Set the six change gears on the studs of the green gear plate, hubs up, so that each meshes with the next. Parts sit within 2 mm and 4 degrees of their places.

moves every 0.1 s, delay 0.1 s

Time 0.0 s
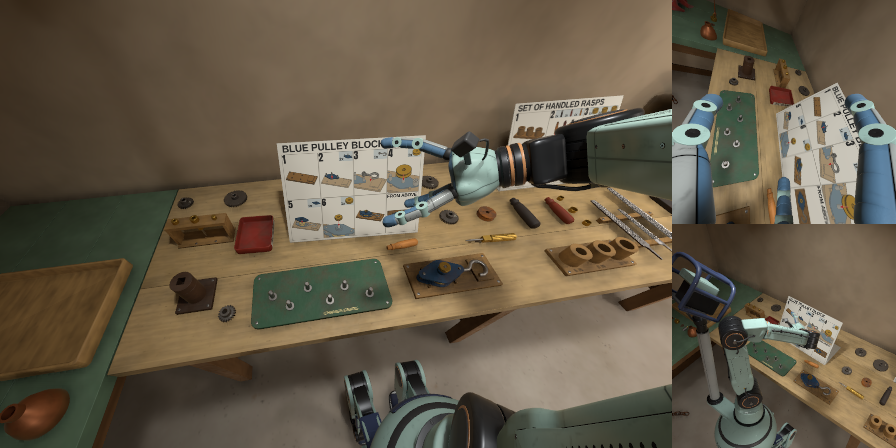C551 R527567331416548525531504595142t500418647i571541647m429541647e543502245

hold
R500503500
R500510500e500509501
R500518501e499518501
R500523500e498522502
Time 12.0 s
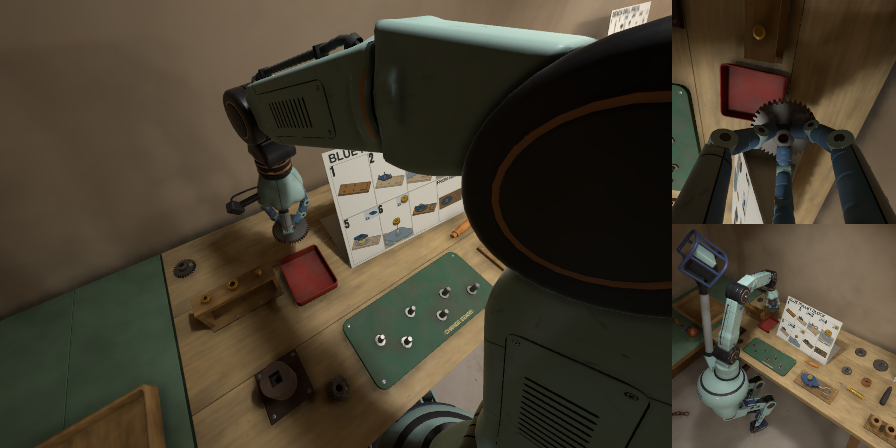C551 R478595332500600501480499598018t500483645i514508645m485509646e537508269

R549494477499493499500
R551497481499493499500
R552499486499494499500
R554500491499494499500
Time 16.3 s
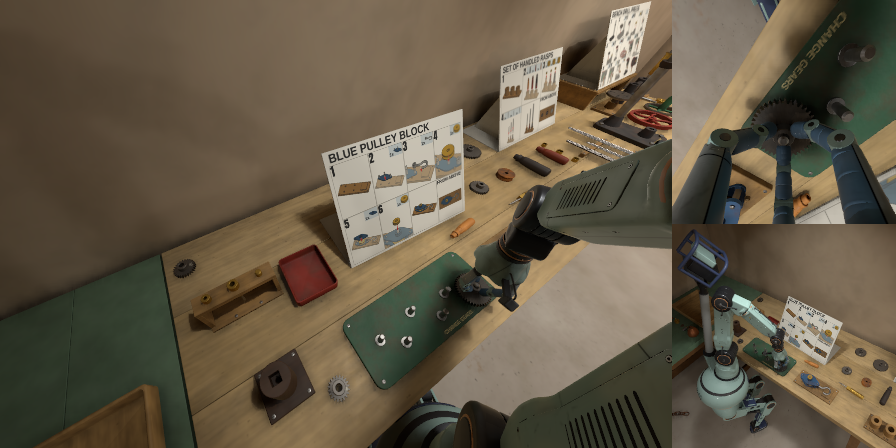C551 R581624310502600500435501576022t500481646i516509646m483509646e547503255

R499487500t500492500i507504500m493504500
R496478502t500491500i508505500m493504500
R483473509501501499500t500494500
R468472517502501499500t500498500i503502500
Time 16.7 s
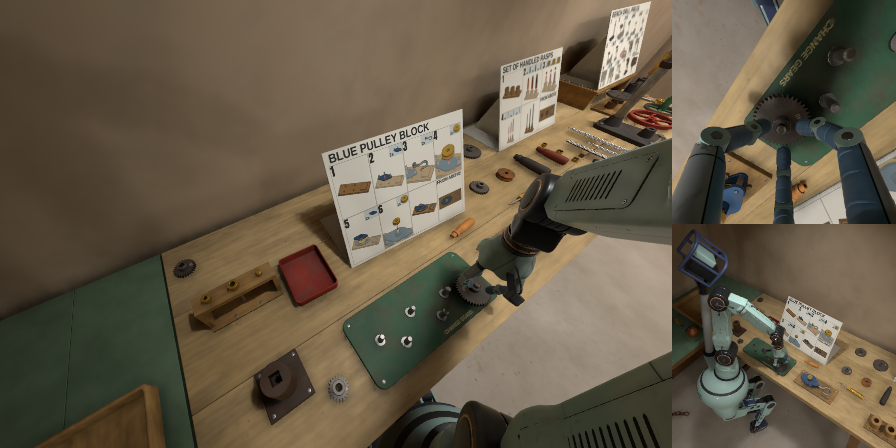C551 R578615312503600501435501576038t500472646i523513646m477513646e544502248

R460473519503501500500i501500501
R459474519503501501500i500500501
R457476519504501502500
R455479517505501502500
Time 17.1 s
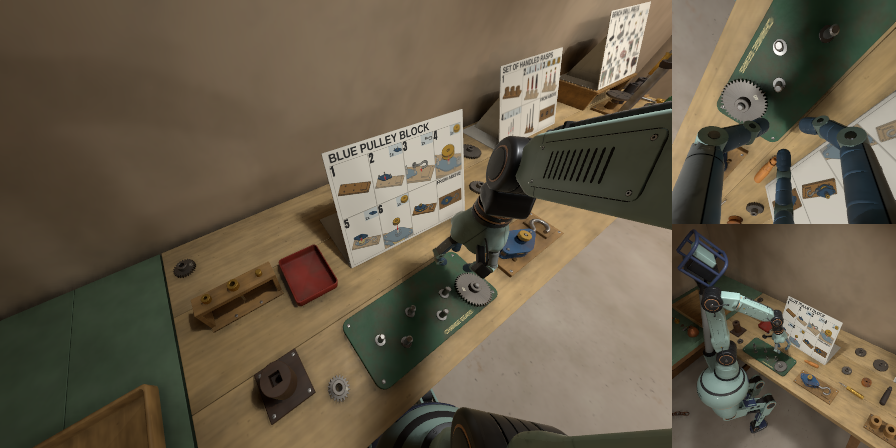C551 R560603321503600506436497577040t500472646i524514647m476514646e546501241

R453481514506501503500
R451483511508500504500
R449487506509500506500
R449492501509499508500
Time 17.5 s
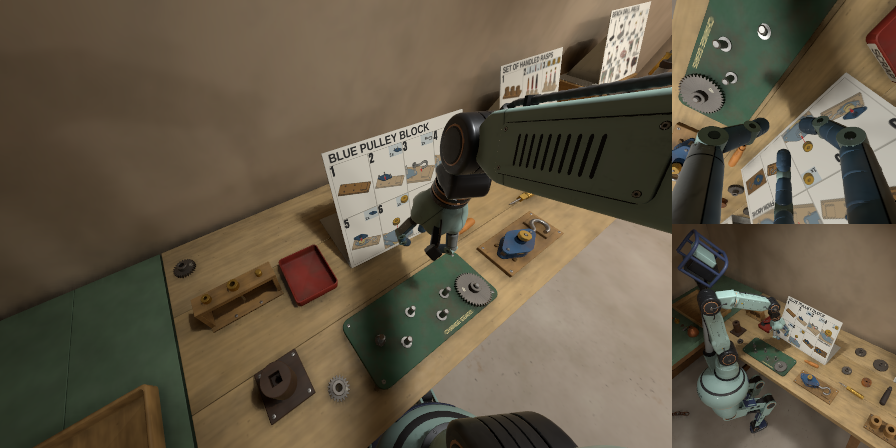C551 R539596326499599517438486577040t500472646i524514647m475514646e551501236

R448496497509499511500
R448499495510499512500
R447501494509498513500
R447501494508497514500
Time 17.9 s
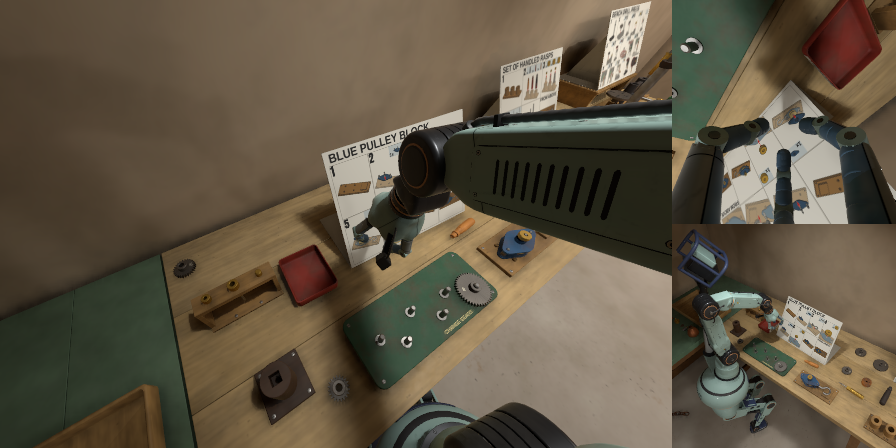C551 R516595325484594530440466573040t500472646i524514647m475514646e558501233

R447500497507497514500
R448499500506498514500
R448498502504498513500
R448497503502497512500
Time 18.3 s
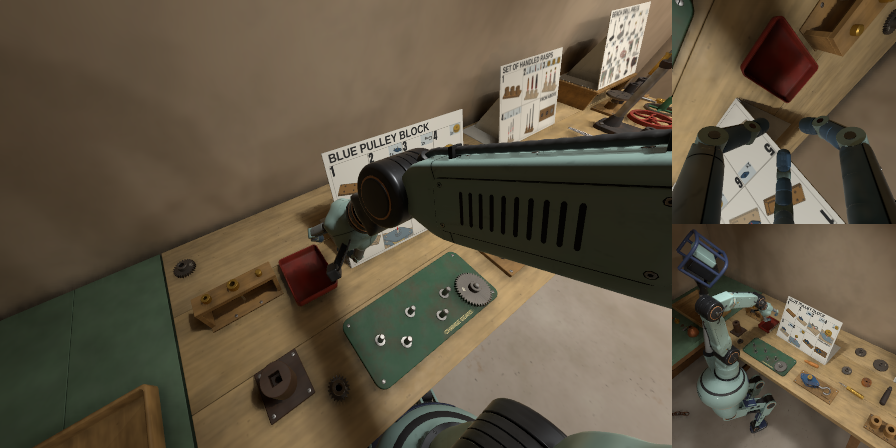C551 R492594325466586538446449567040t500472646i524514647m475514646e560501239

R447497504501497510500
R446497504499497509500
R447497503497497507500
R446498502495497505500
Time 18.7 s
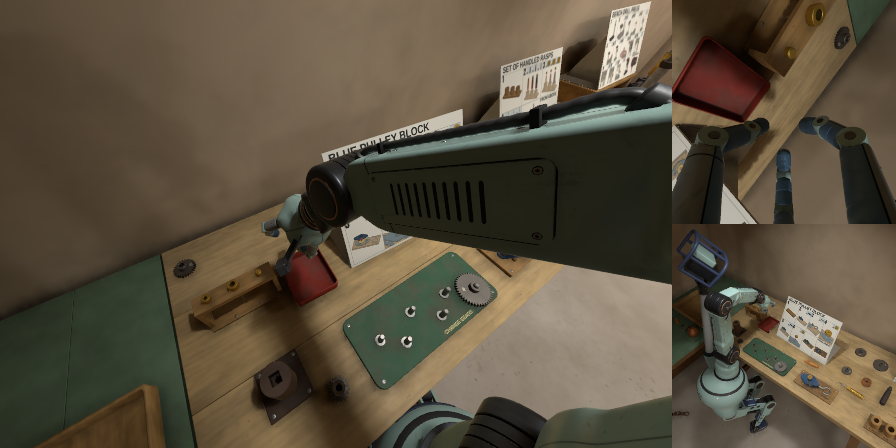C551 R469592326454582535450444566040t500472646i524514647m475514646e554502250

R445501501493497502500
R446504501492497500500
R447509501491498497500
R447512502490498495500
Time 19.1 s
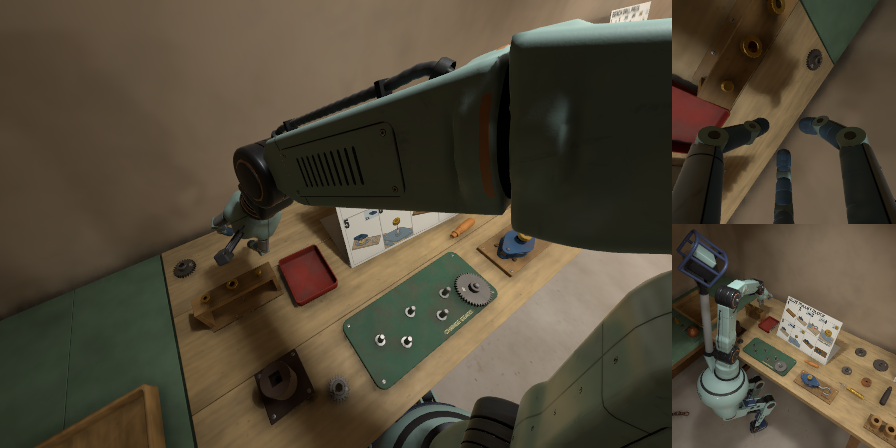C551 R448592327453585525448451570040t500472646i524514647m475514646e543504260

R448516502490497494500
R450520502490498493500
R451523502491498491500
R452525502493499489500
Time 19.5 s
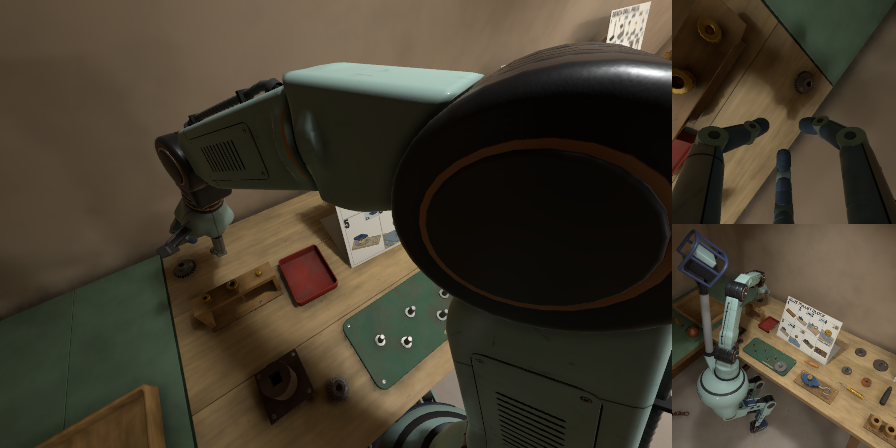C551 R424601327465593508440471575040t500472646i524514647m475514646e515518277

R453527502497500486500
R455528502500500484500
R461526501500500486500
R469522500500501489500
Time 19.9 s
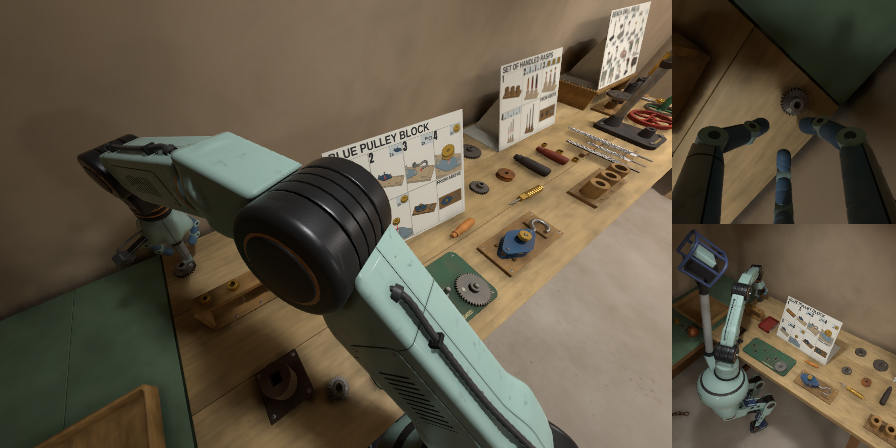C551 R405614328487599504435488575040t500472646i524514647m475514646e489542283

R480515500500501493500
R488509500500500497500
R495503501
R499500501500500500500
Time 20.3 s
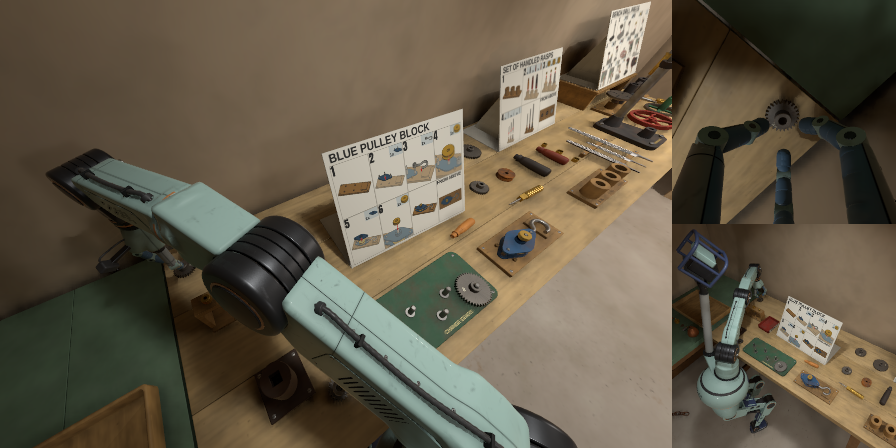C551 R400619327494600504435494576040t500472646i524514647m475514646e479556283

hold
hold
hold
R499507500
R499515499
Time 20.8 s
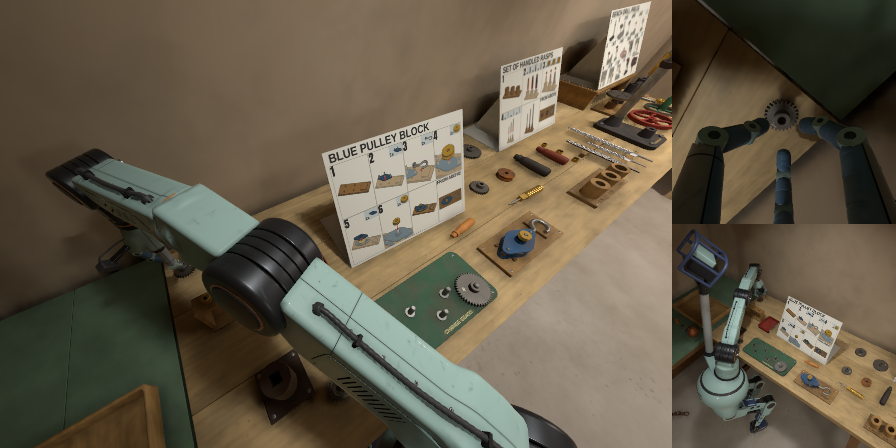C551 R399619328494600503435493576040t500472646i524514647m475514646e479557283

R499518499
R500515500
R500511500
R500507500
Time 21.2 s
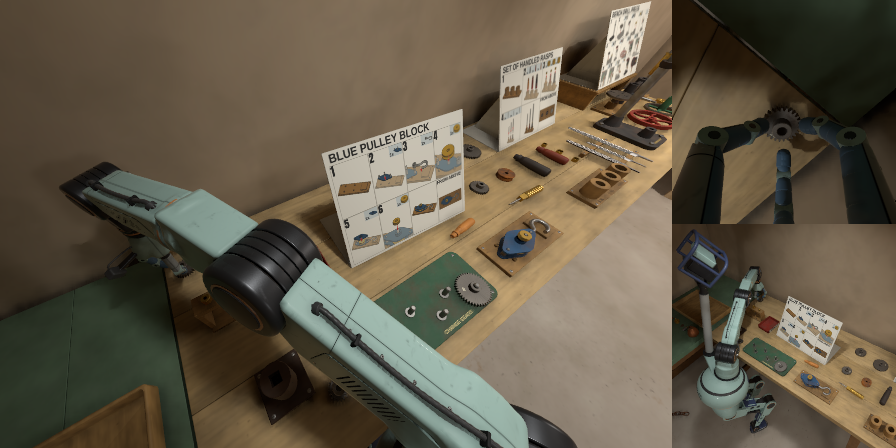C551 R399626327494600503435494576040t500472646i524514647m475514646e479558284

R500504500
hold
hold
hold
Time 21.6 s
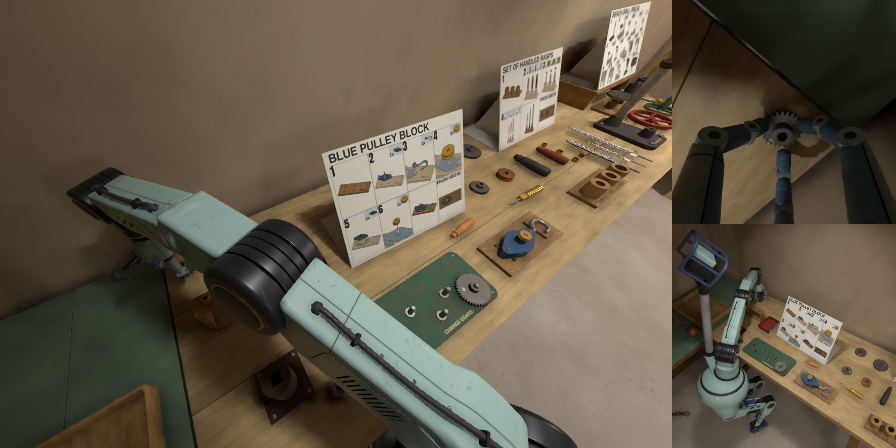C551 R399627327494600503435494576040t500472646i524514647m475514646e479558284

hold
R501501499t500511501i489494500m510495501
hold
Rt500512500i489494500m510494500
Rt500502498i497498498m502499498
R500501500t500505496i493496495m506496495
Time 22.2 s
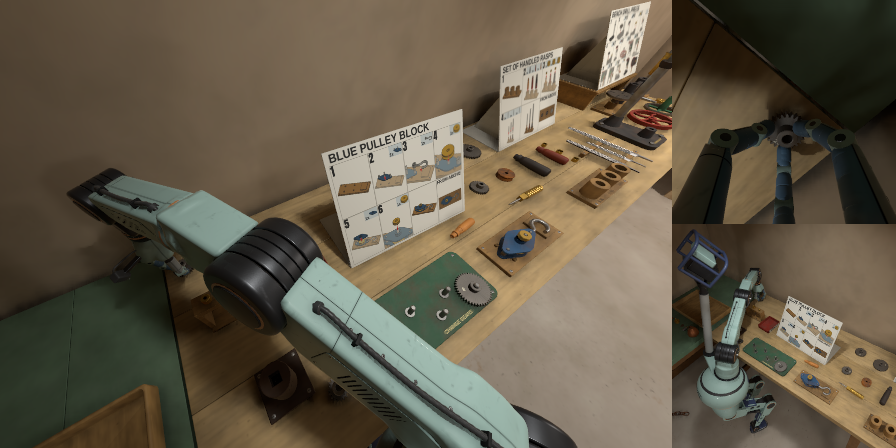C551 R399627327494600503435494576025t500480648i517510648m482511648e479557284

Rt500506495i492495494m508496494
Rt500512496i487492494m514492494
R500499500t500513496i486492494
R500495501t500514496i485491494m515492495
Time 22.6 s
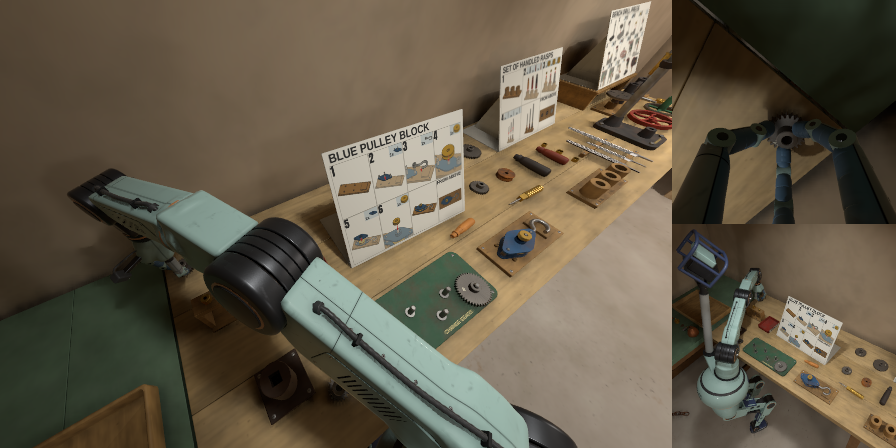C551 R399627327494600503435494576023t500480646i517509646m482510646e479557284

R500490501t500510496i484492493m516493493
R500482500t500510495i483492491m518492491
R500476499t500511495i481491490m519491490
R500479500t500510495i479492489m521491489
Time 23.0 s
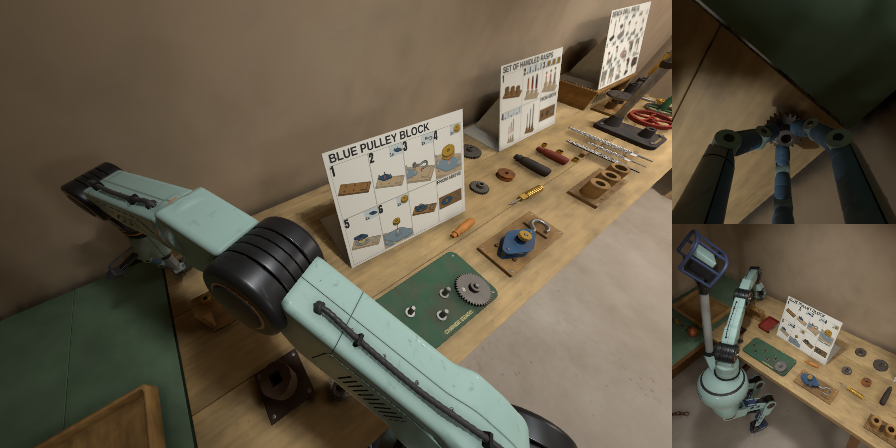C551 R399622327494600504435493576018t500486645i517507647m482508647e480556283

R500487500i478492488m522491488
R500495500t500508496i476493487m524491487
R499498500t500509495i479492487m520492488
Ri478491487m521491488
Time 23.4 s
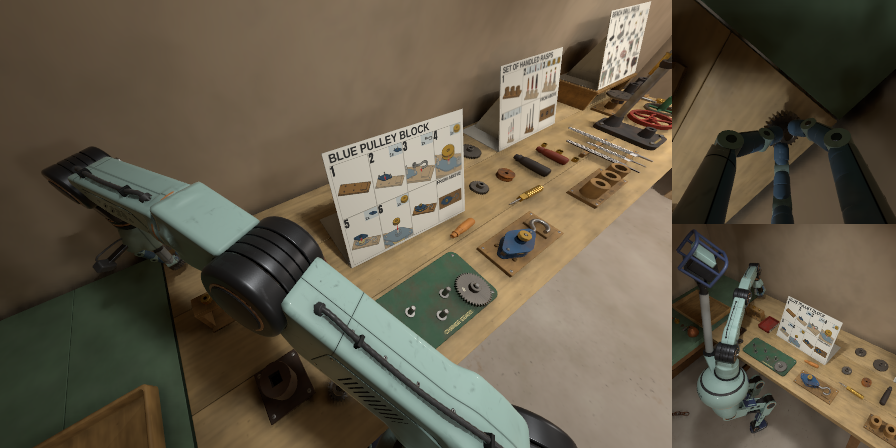C551 R400617327494600503435493576013t500490643i516505647m484506646e479556283

Rt500510495i477490486m522491487
Rt500510495
Rt500507496i477491486
Rt500506496i478492487m520493489
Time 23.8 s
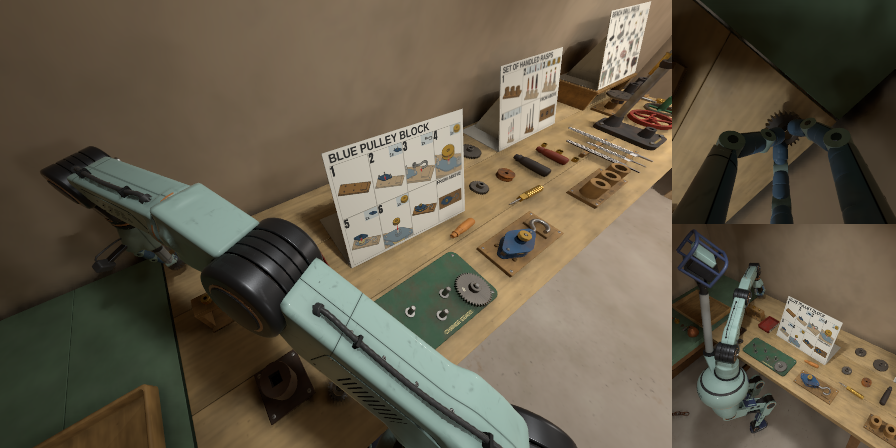C551 R399617327494600503435494576011t500493643i516505647m484504645e479556283

Rt500505497i479492488m519494490
Ri480493489m518495491
R501502500499500503500t500504497
R503506499497500507500i481493489
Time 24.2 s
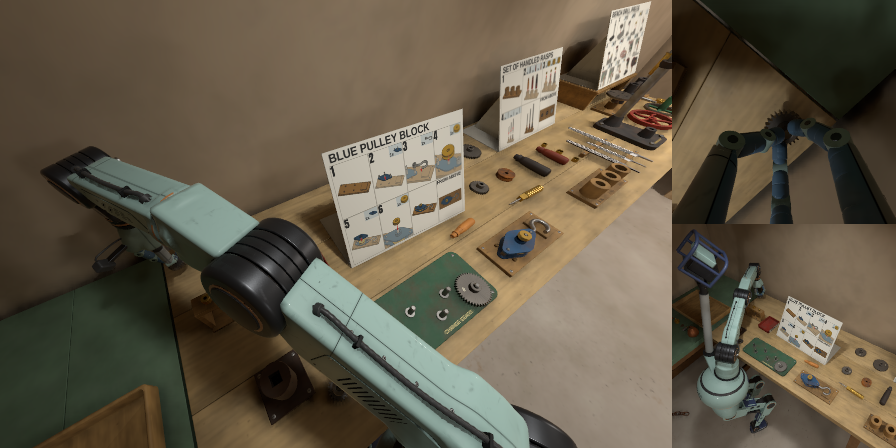C551 R399617327494600503435493576011t500492643i516505647m484503645e480555283

R506509499496500511500m517496491
R506511499495500513500m518496491
R505511499495500512500t500505497i480493488m519496490
R504511500496500509500t500506497i479492488m520495490
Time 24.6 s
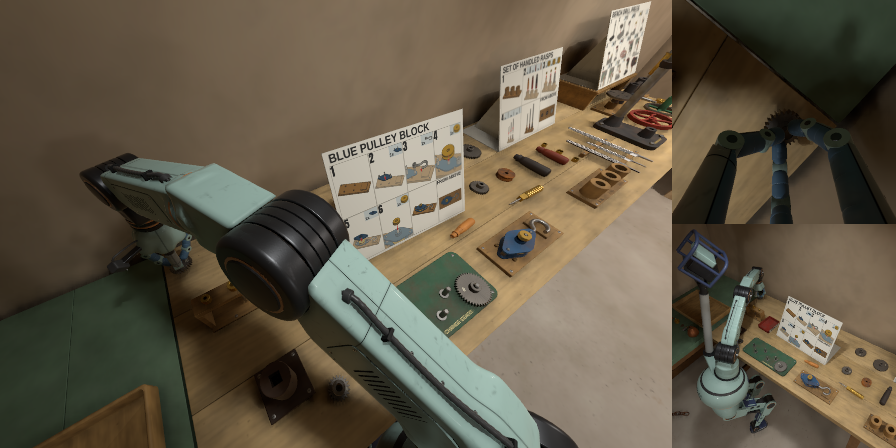C551 R401622326478597497437488576011t500492642i516505647m484503645e489544285

R502509500m520495489
R501507500
R500504500
Rm519495490
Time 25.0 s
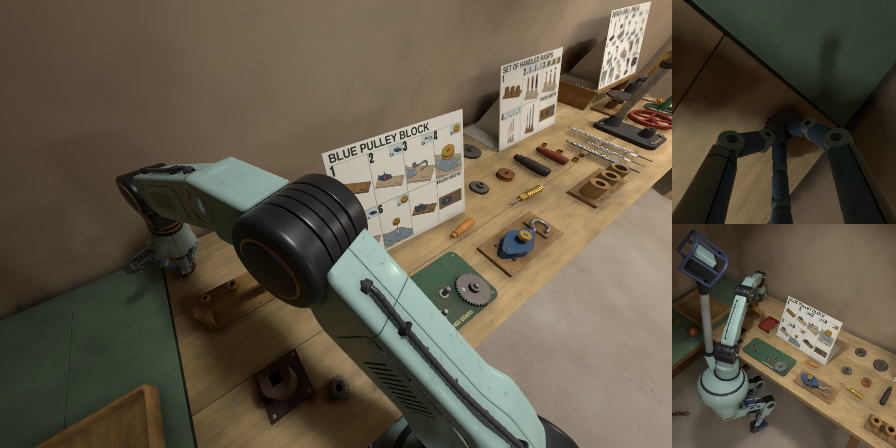C551 R401625326472596495437486577011t500492643i516504647m484503645e491543286

R500501500i479493488
hold
Rt500505497i480493488m517494491
Rt500500499i486496492m511498494
Rt500489502i499503497m499504499
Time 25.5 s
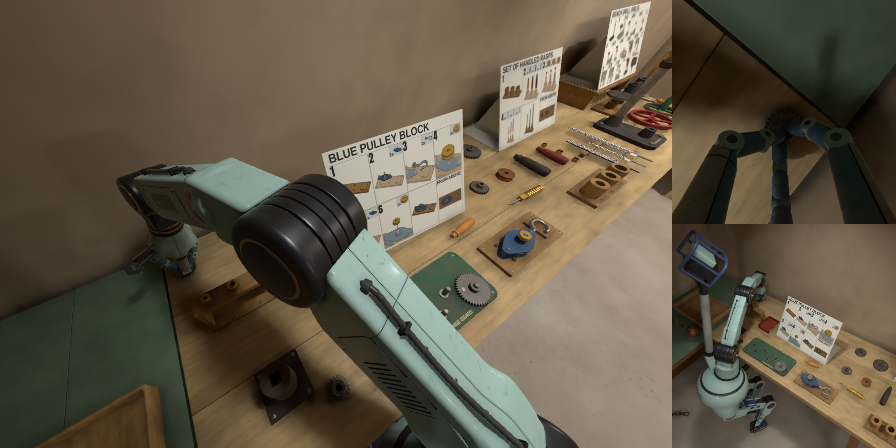C551 R401625326472596495437486577011t500492643i516504647m484503645e491543286

R500500500t500481504i508508500m491509502
R500498500t500480504i509509500m489510502
R499492501501500498500t500488503i509508502m491510503
R498486501501500495500t500496501i504504501m496505501
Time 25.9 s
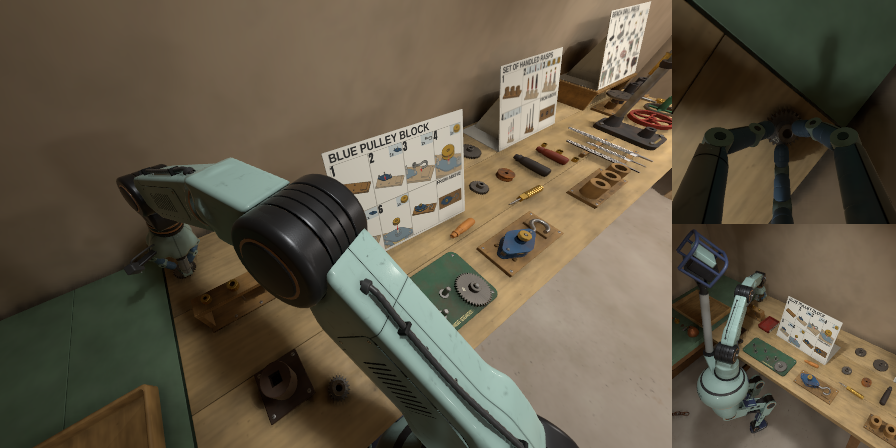C551 R401625326473596495437486577035t500474646i522511646m477510646e490543286

R495487501502500490500m500503500
R493491502503500485500m501500500
R493494501503500485500
R495496501502500488500
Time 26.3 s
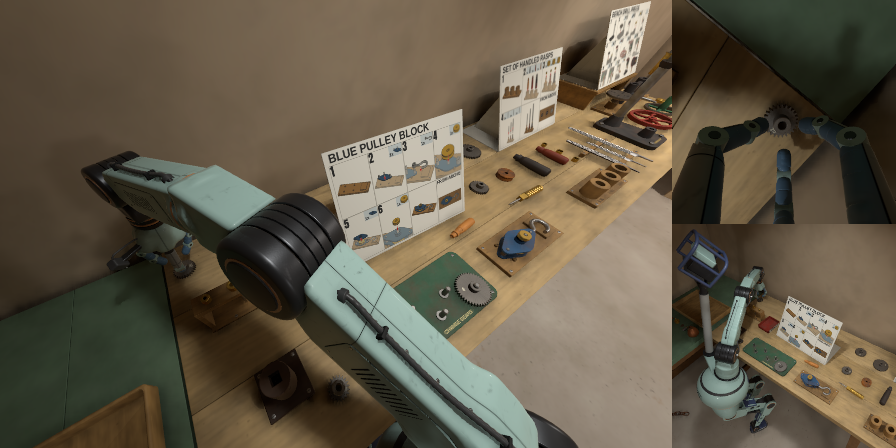C551 R400620327489599498435494576040t500472647i524514647m476514647e480556285

R497497501502500492500
R499500500501500495500e481552497
R501501499
Re496512499
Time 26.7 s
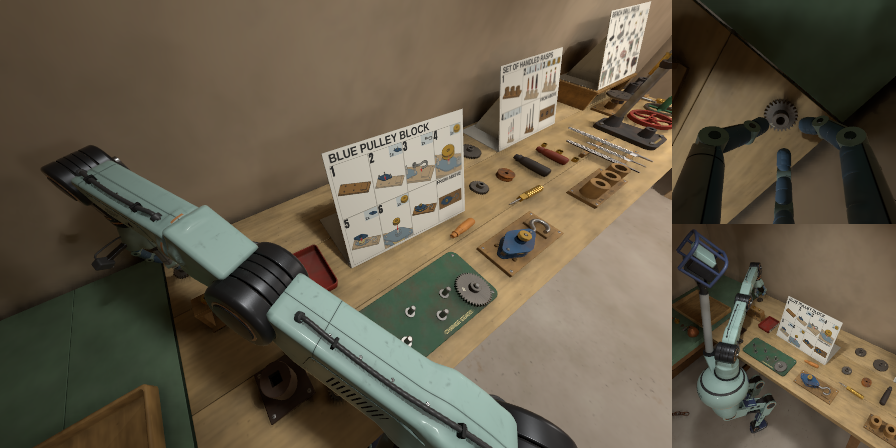C551 R399619327499600500435500576040t500472647i524514647m476514647e472575284

hold
hold
hold
R500505499e510471501
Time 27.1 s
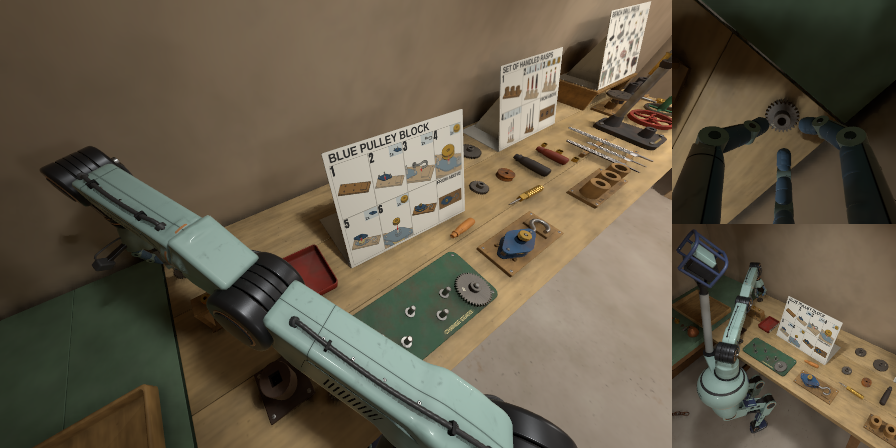C551 R399619327500600500435500576040t500472647i524514647m476514647e472576284

R501511498501500501500e515454501
R502513498501500502500
R501515498501500502500
R500514499
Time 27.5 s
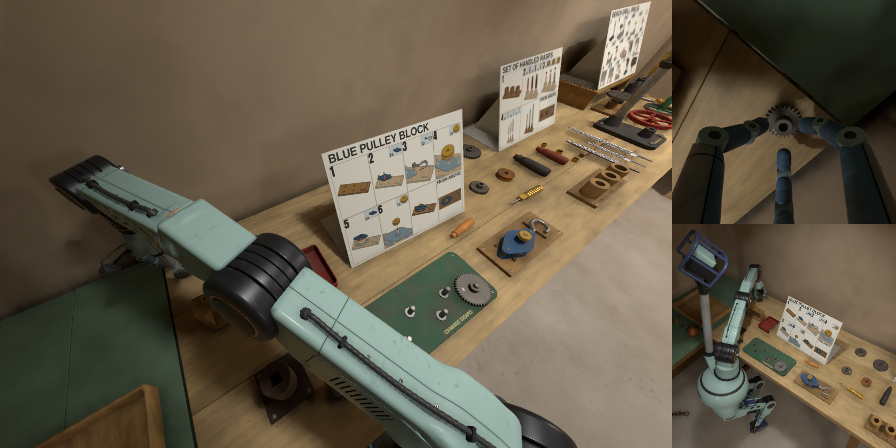C551 R399624327498600501435498576040t500472647i524514647m476514647e477562284

R501510500
R500506500
R500503500
hold
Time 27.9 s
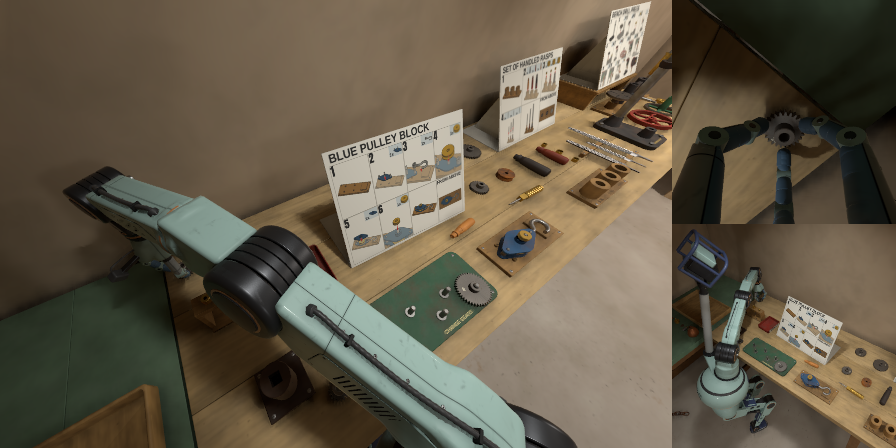C551 R400628326498600501435497576040t500472647i524514647m476514647e477561284

hold
hold
Rm499500500
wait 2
Rt500510500i491495500m508495500
Rt500513500i489494500m510494500
Rt500513500i489494500m503499500
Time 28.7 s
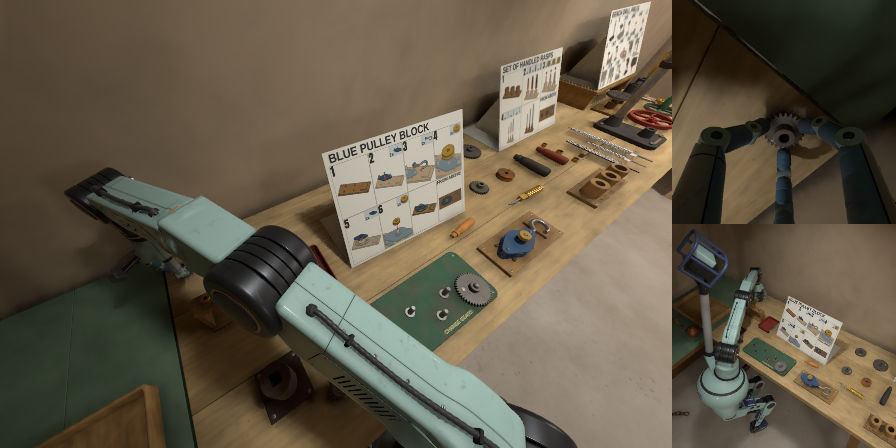C551 R400628326497600501435497576034t500476647i521512647m477513647e477561284

Rt500505497i494497496m507496496
R499499500t500503496i495496495m505497496
R499495501t500511495i488492494m514492495
R500488500t500510497i487493495m514493495
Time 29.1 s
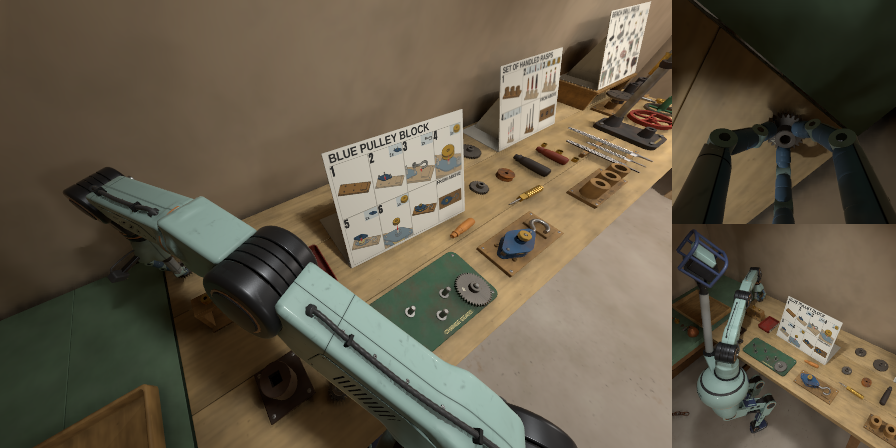C551 R400627326498600501435498576022t500482645i516509645m482510645e477561284

R500480500t500510497m514493495
R500476500t500510496i486493493m515492493
R500482500t500511495i485492492m516491492
R500489500t500512495i483492492
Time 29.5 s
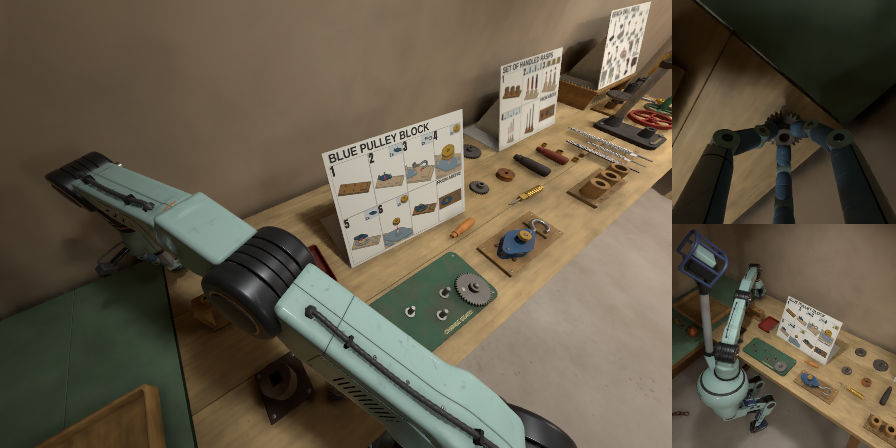C551 R400618326497600501435497576019t500484646i516508646m483509647e477561283

Ri482491491m518490491
Rt500513494i481491490m519489490
Rt500514493i481490489m520488489
R500499500t500515493i480490488m521488488
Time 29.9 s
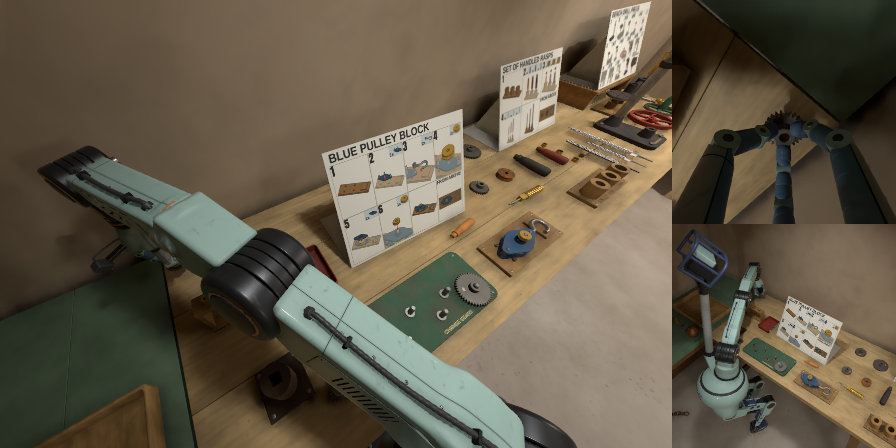C551 R400617326497600501435497576019t500484646i515508647m483509647e477561283

Rt500516492i479489487m522487487
Ri478489486m523487486
Rt500517491i477488486m524486485
Rt500518490i476488485m525486484
R504497500t500519490i475488484m526485483
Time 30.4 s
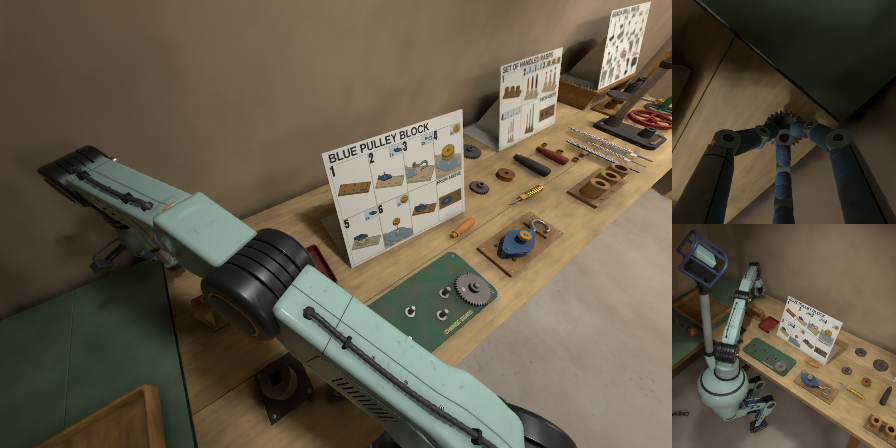C551 R400617326497600501435497576018t500484646i515508646m483509647e477562283

R513490500500501500500t500519489i474487483m527485482
R523482500500502500500
R533475499500502500500
R540472499499502500500t500519489m528484481
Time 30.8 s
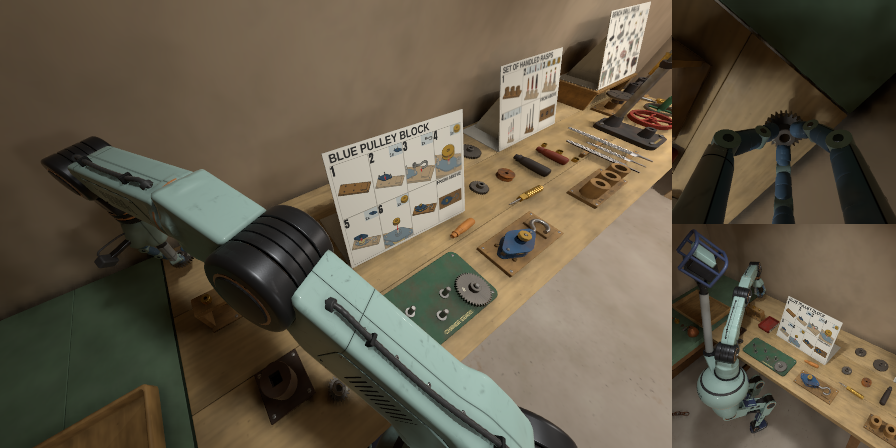C551 R409611326497600502437497578018t500485646i515508646m483509647e486545283

R543472500499503499500i473486482
R544473500
R544476499500502499500
R546478498499503499500t500520489m529484480
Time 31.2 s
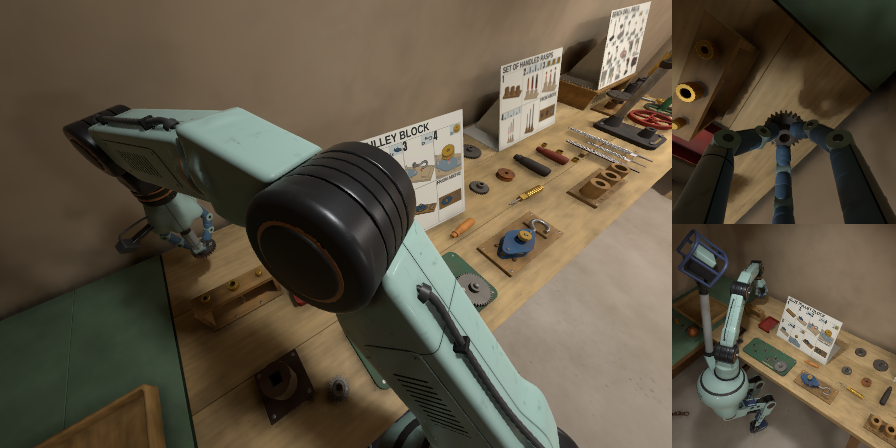C551 R428599326498600501440498580018t500485646i515508646m483509647e503527280

R547481497499503499500
R549484497499503499500
R549488496
R550492495500502499500
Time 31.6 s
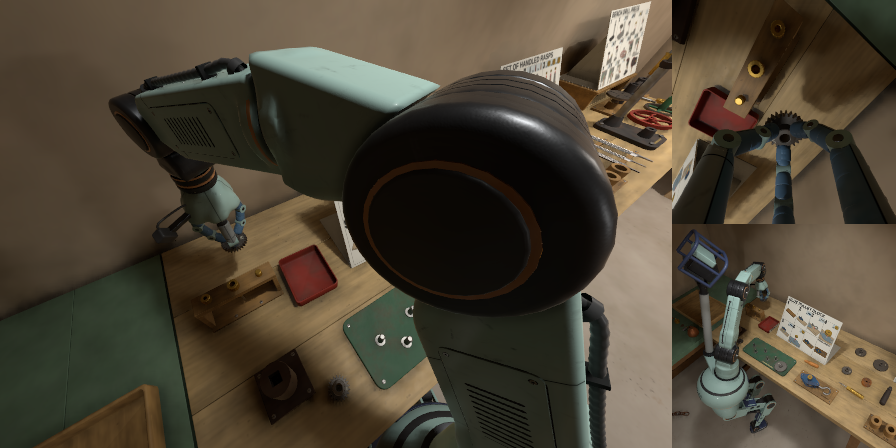C551 R449593324498600501443498582018t500485646i515508646m483509647e520515275

R550497494500503499500
R549503492499503499500
R547510490499503498500
R543514489
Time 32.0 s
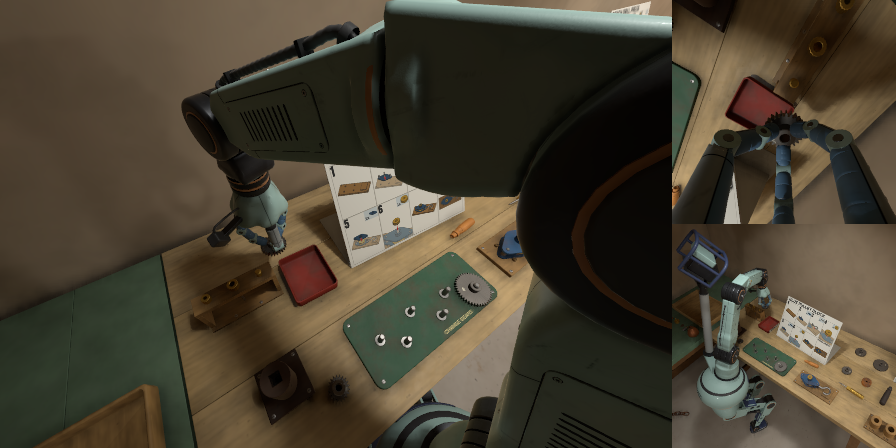C551 R471594321499600500447499585018t500485646i515508646m483509647e535507267

R535515490500502499500
R524512492
R514508494499501499500t500519490i473487482
R508505497
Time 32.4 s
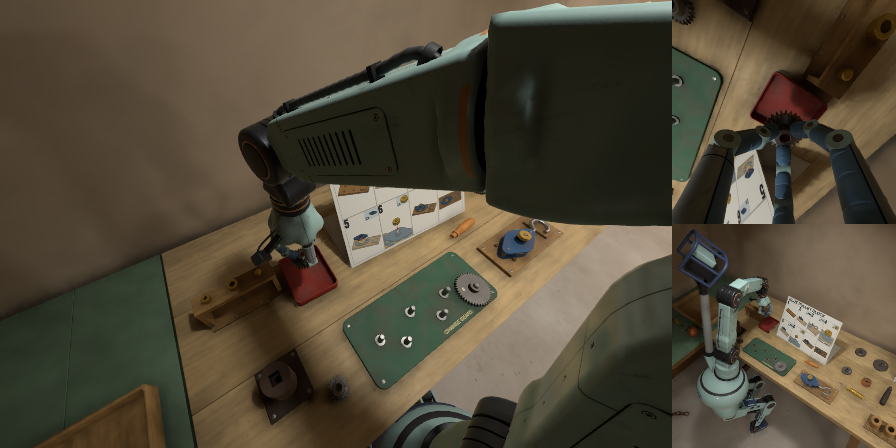C551 R482600317499600500448500586018t500485646i515508646m483509647e542505262

R503502499500501500500
hold
hold
hold
hold
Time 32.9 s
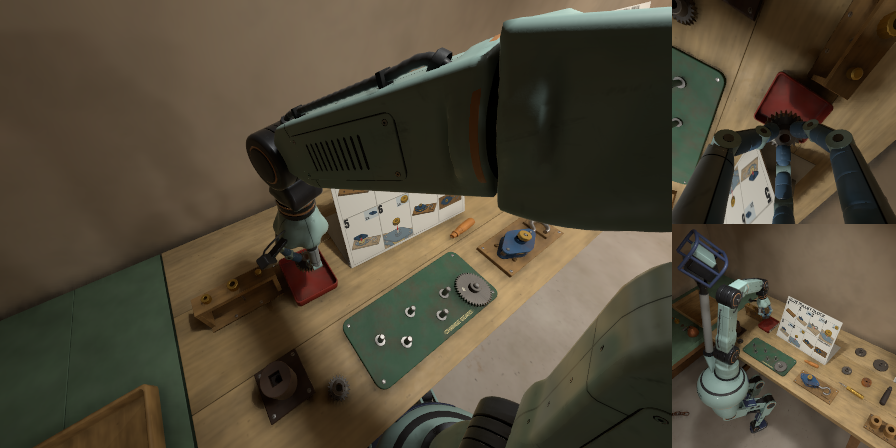C551 R483601317499600500449500586018t500485646i515508646m483509647e542505262

B500498502
B500495504
Rt500518490i473488482 B499492507
B499489509
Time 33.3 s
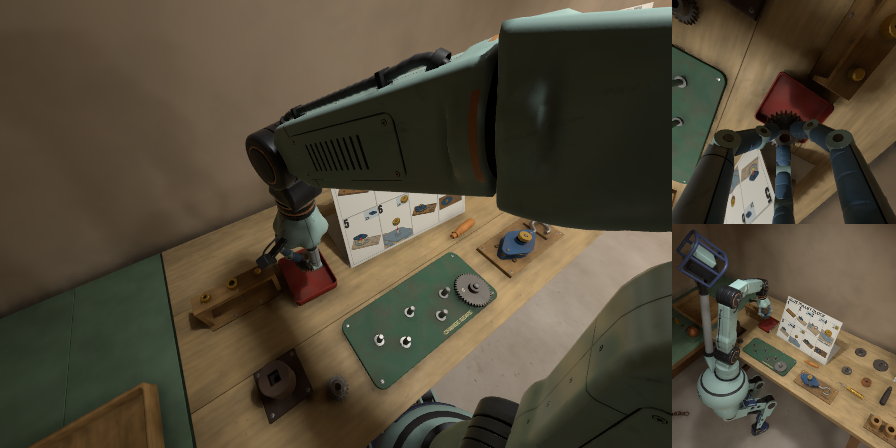C551 R483601317500600500449500586018t500485646i515508646m483509647e542505262

B499486511
B500484514
B500482516
B499479518
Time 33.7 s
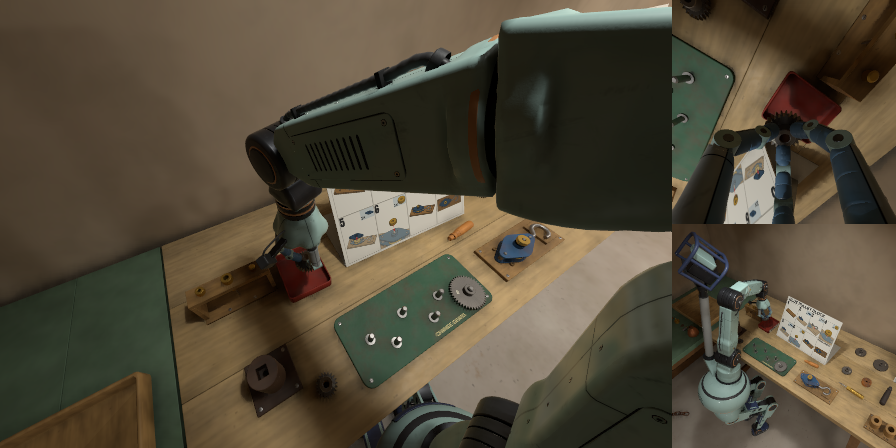C551 R483601317500600500449500586018t500485646i515508646m483509647e542505262

B498477519
B499475521
B499472524
B499470526
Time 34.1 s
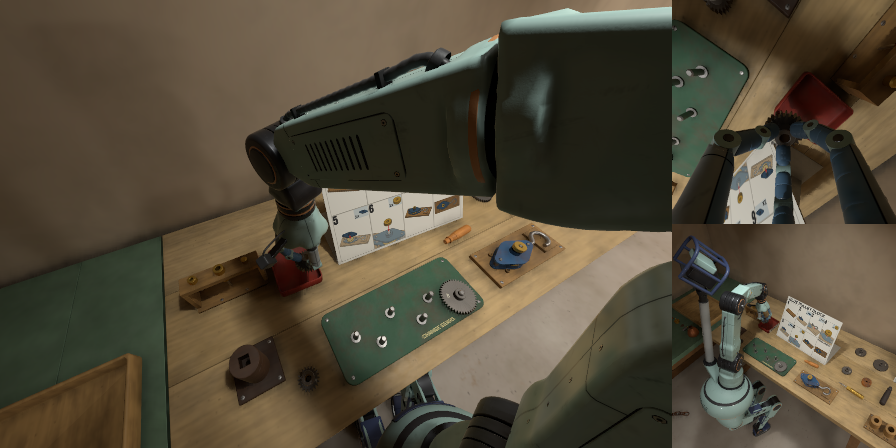C551 R483601317500600500449500586018t500485646i515508646m483509647e542505262

B499468527
Ri472488482m530485480 B499467528
B499466529
B499465530
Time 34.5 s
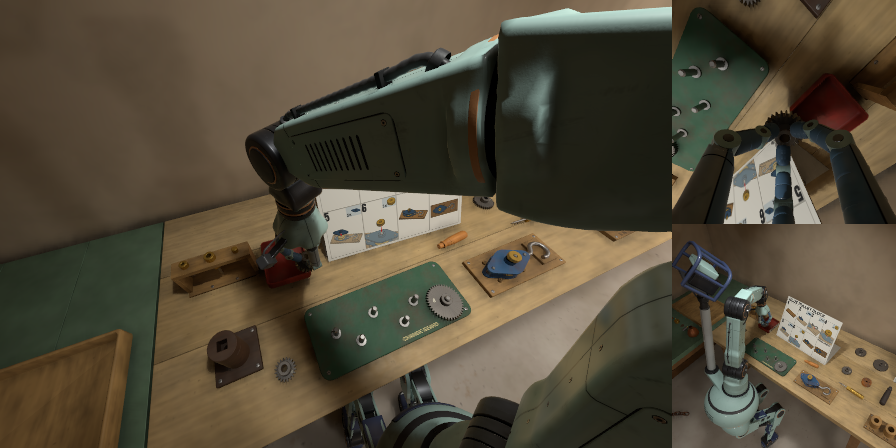C551 R483601317500600500449500586018t500485646i515508646m483509647e542505262

B499463532
B498462532
B498461533
B499461533
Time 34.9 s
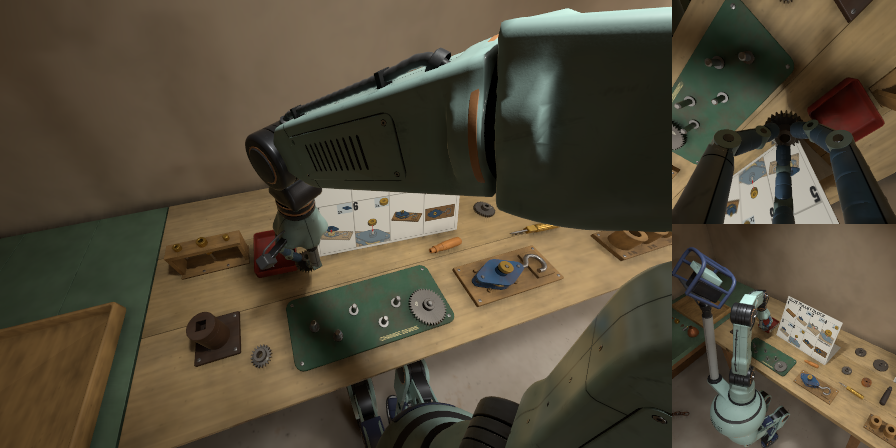C551 R483601317500600500449500586018t500485646i515508646m483509647e542505262

B499461534
B499460534
B499461534
B499461533
